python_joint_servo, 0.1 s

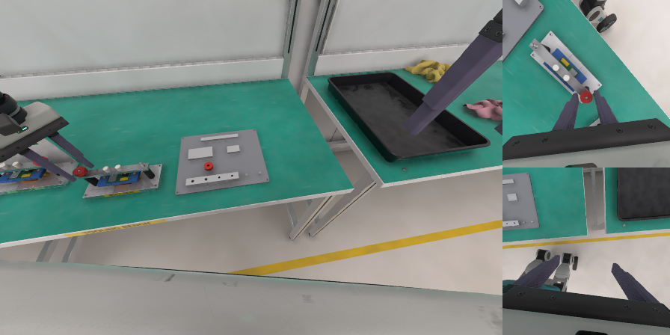R joints 134 61 -100 108 -60 111 -129, 360 -300 285, 0 0 -100, 0 -100 0, 128. L joints 64 87 -59 103 -91 95 83, 377 490 79, 0 1 -100, -92 38 0, 38. Torso joints 297. Base. Camera 143 4 451, 59 4 -81, 6 -100 0
right.servo_j([2.345, 1.071, -1.743, 1.892, -1.045, 1.930, -2.256])
right.gripper.move(0.128)
left.servo_j([1.109, 1.520, -1.023, 1.800, -1.580, 1.663, 1.450])
left.gripper.move(0.038)
torso.move(0.297)
base.move(0.000, 0.000, 0.000)

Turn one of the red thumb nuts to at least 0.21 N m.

left.servo_j([1.097, 1.517, -1.010, 1.796, -1.579, 1.667, 1.937])
